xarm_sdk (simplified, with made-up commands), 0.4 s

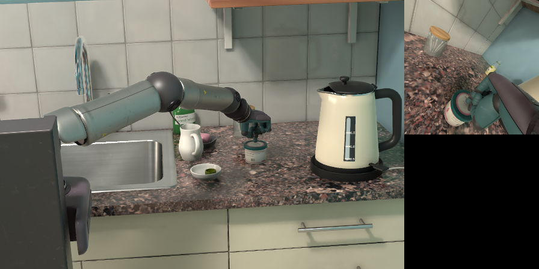R 641 -601 259, 21 -16 -97, 62 -74 26, 0, tips 21 44 80, 18 48 125, 6 43 74, -10 40 66, -23 39 60. Camera -1260 -211 920, 94 -11 -31, -13 -99 -3
arm.set_servo_cartesian([640.7, -601.1, 258.9, 165.1, -3.0, 40.4])
arm.set_gripper_position(0)
arm.move_thumb(21.3, 44.3, 80.2)
arm.move_index(17.5, 48.1, 124.7)
arm.move_middle(5.9, 43.5, 74.2)
arm.move_ring(-10.3, 40.1, 65.8)
arm.move_little(-22.7, 39.2, 59.6)

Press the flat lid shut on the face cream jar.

arm.set_servo_cartesian([640.3, -601.3, 249.5, 165.1, -3.0, 40.4])
arm.move_thumb(22.1, 44.2, 80.4)
arm.move_index(16.9, 48.9, 124.4)
arm.move_middle(5.8, 43.1, 74.2)
arm.move_ring(-10.3, 40.1, 65.7)
arm.move_little(-22.6, 39.2, 59.5)
